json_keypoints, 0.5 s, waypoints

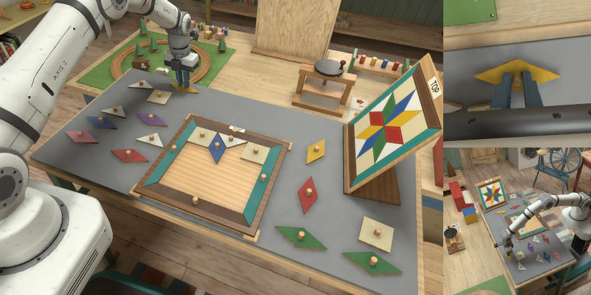R 752 -27 35, 0 0 -100, -11 -99 0, 15. Camera -98 -437 680, 66 21 -72, 30 -95 1
{"arm": {"points": [752.7, -26.4, 155.3, 754.3, -9.0, 35.3, 750.3, -44.1, 35.3]}}

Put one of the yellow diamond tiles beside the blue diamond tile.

{"arm": {"points": [753.2, -26.4, 165.3, 754.3, -13.1, 45.3, 751.3, -39.9, 45.3]}}
